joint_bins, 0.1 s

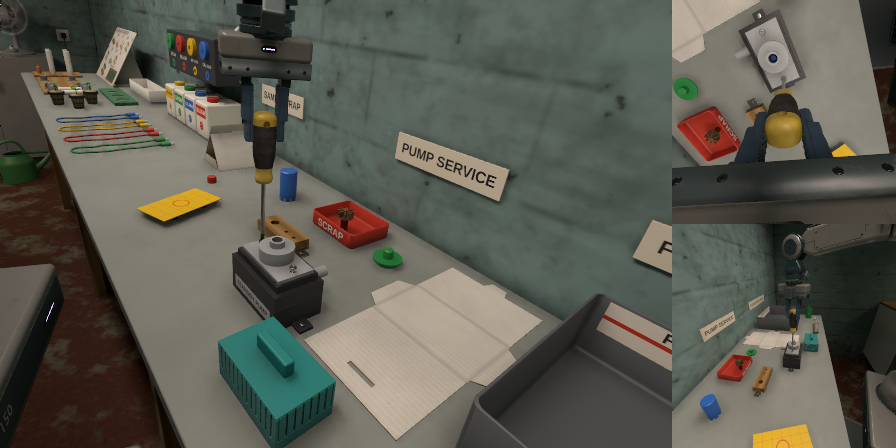R joints -15 9 -11 91 2 80 95, 506 43 260, 0 0 -100, -100 2 0, 31. Torso joints 408. Base. Camera 403 -480 400, 35 82 -46, 93 -35 10

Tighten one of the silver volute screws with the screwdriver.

124 128 124 128 128 128 173 50 128 128 128 128
